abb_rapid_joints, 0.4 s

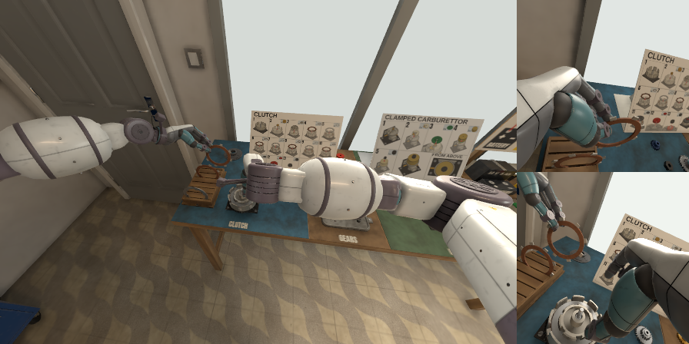R joints 87 30 -86 127 17 -86 94, 606 97 166, 23 22 -95, 97 4 24, 62, tips 21 2 153, 22 115 155, 9 54 93. L joints 97 71 -90 103 98 -26 45, 736 284 197, 1 -73 -68, -99 -9 9, 0, tips 22 -48 153, 34 -65 154, 5 -66 154. Torso joints 497. Base. Head 6 46. Camera 185 8 646, 69 8 -72, 11 -99 0
T_ROB_R: MoveAbsJ [86.7,29.7,-85.6,126.6,17.3,-86.3,94.1], vmax, fine, tool0;
T_ROB_R: g_MoveTo 61.9;
T_ROB_R: Set_thumb [21.3,2.2,153.3];
T_ROB_R: Set_index [21.7,114.8,154.8];
T_ROB_R: Set_middle [8.7,54.3,92.6];
T_ROB_L: MoveAbsJ [96.7,71.2,-90.1,103.2,98.4,-26.0,45.5], vmax, fine, tool0;
T_ROB_L: g_MoveTo 0.0;
T_ROB_L: Set_thumb [22.3,-48.1,152.6];
T_ROB_L: Set_index [34.0,-64.6,153.9];
T_ROB_L: Set_middle [4.8,-66.4,154.3];
Set_torso [497.1];
Set_base [0.0,0.0,0.0];
Set_head [6.3,45.8];

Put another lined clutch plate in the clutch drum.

T_ROB_R: MoveAbsJ [83.1,31.1,-85.2,130.8,4.7,-90.4,104.3], vmax, fine, tool0;
T_ROB_R: g_MoveTo 80.6;
T_ROB_R: Set_thumb [21.3,-10.7,152.3];
T_ROB_R: Set_index [21.6,126.6,153.7];
T_ROB_R: Set_middle [8.7,54.3,92.7];
T_ROB_L: MoveAbsJ [100.7,70.9,-93.1,110.9,85.1,-33.6,78.7], vmax, fine, tool0;
T_ROB_L: Set_thumb [25.3,-78.1,138.6];
T_ROB_L: Set_index [28.5,-45.8,144.7];
T_ROB_L: Set_middle [6.1,-55.8,149.1];
Set_base [0.0,-0.2,0.0];
Set_head [6.2,45.8];
